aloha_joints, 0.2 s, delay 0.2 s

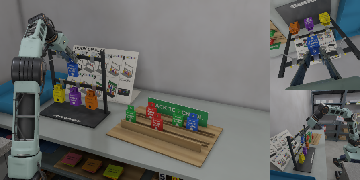R joints -20 22 18 62 -31 63 38, 643 272 303, 65 3 -76, -4 100 0, 34. Torso joints 191. Base. Camera -437 -622 780, 81 41 -43, 45 -89 -1
[-0.346, 0.380, 0.320, 1.083, -0.535, 1.106, 0.660, 0.25, 0.191, 0.000, 0.000, 0.000]

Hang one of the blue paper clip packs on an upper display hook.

[-0.346, 0.380, 0.320, 1.083, -0.535, 1.106, 0.660, 0.37, 0.191, 0.000, 0.000, 0.000]
